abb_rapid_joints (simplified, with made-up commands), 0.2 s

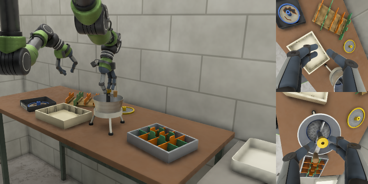R joints -48 48 35 10 -112 18, 481 238 201, 13 8 -99, 85 51 15, 37, tips 0 -28 145, 12 26 147, -12 26 146. L joints 54 -10 121 44 -78 102, 390 505 252, 29 25 -92, 92 -36 19, 22, tips 0 20 145, 12 -19 147, -12 -19 147. Torso joints 834. Base. Camera -125 -812 497, 58 77 -25, 80 -59 3
T_ROB_R: MoveAbsJ [-47.8,48.2,34.6,9.5,-112.3,18.2], v10, fine, tool0;
T_ROB_R: g_MoveTo 36.6;
T_ROB_R: Set_thumb [0.0,-27.7,145.3];
T_ROB_R: Set_index [11.5,26.0,146.5];
T_ROB_R: Set_middle [-11.5,26.0,146.4];
T_ROB_L: MoveAbsJ [54.5,-9.6,120.6,43.8,-78.3,102.5], v10, fine, tool0;
T_ROB_L: g_MoveTo 21.9;
T_ROB_L: Set_thumb [0.0,20.2,145.1];
T_ROB_L: Set_index [11.5,-18.9,146.6];
T_ROB_L: Set_middle [-11.5,-18.6,147.0];
Set_torso [833.7];
Set_base [0.0,0.0,0.0];

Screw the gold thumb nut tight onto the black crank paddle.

T_ROB_R: MoveAbsJ [-49.6,49.1,33.0,-8.6,-112.4,-16.3], v400, fine, tool0;
T_ROB_R: g_MoveTo 36.8;
T_ROB_R: Set_thumb [0.0,-27.3,145.3];
T_ROB_R: Set_index [11.5,26.1,146.5];
T_ROB_R: Set_middle [-11.5,25.8,146.3];
T_ROB_L: g_MoveTo 22.0;
T_ROB_L: Set_thumb [0.0,20.3,145.1];
T_ROB_L: Set_index [11.5,-19.0,146.6];
T_ROB_L: Set_middle [-11.5,-19.2,146.9];
Set_base [-0.1,0.0,0.0];
